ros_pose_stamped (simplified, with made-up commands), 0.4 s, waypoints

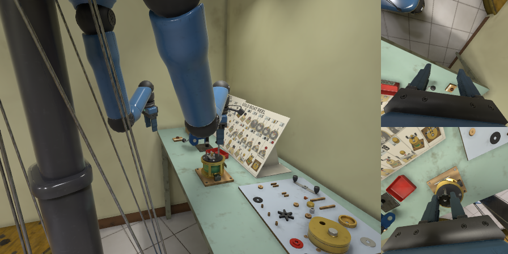R 503 84 173, 0 0 -100, -64 -77 0, 29. L 390 504 163, 11 10 -99, 2 99 10, 64. Base. Camera -166 -581 527, 58 76 -30, 79 -61 -3
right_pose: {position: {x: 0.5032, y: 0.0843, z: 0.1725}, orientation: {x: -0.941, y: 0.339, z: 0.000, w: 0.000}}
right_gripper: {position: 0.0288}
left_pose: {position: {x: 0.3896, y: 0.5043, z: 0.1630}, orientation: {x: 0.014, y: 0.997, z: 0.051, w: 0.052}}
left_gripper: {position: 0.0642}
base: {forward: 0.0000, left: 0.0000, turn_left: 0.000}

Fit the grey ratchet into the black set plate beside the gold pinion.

right_pose: {position: {x: 0.5024, y: 0.0836, z: 0.1625}, orientation: {x: -0.941, y: 0.338, z: 0.000, w: 0.000}}
right_gripper: {position: 0.0238}
left_pose: {position: {x: 0.3896, y: 0.5042, z: 0.1630}, orientation: {x: 0.014, y: 0.997, z: 0.051, w: 0.052}}
